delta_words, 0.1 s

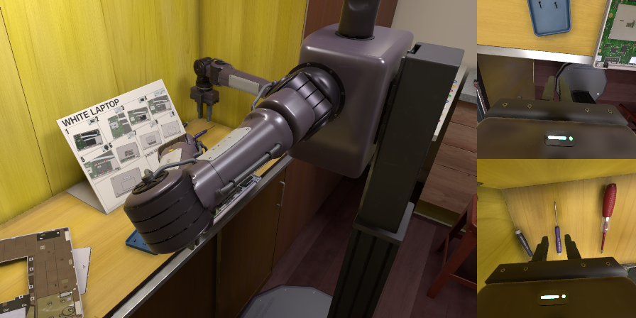R -104 668 1360, 0 100 0, 83 -1 -56, 32. L -81 684 673, -7 100 5, 54 0 84, 9. Base. Camera 1501, 3 54 84, 100 -5 0

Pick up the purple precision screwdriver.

R down 1 tipaway 0 L right 0 tipaway 0 open 1 B500500500
